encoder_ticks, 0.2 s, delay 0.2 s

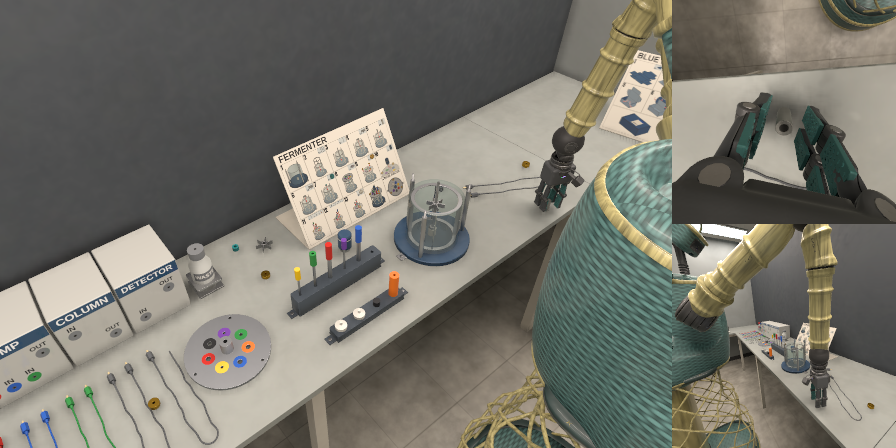R joints 138 39 -21 124 -85 -11 67, 457 -527 37, 0 0 -100, 42 91 0, 40. Torso joints 724. Base. Camera -48 782 1112, 56 -47 -68, -66 -75 -3
3613,2497,1805,3464,1082,1921,2810,40,724,0,0,2048

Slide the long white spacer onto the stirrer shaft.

3617,2499,1806,3464,1087,1917,2803,0,724,0,0,2048
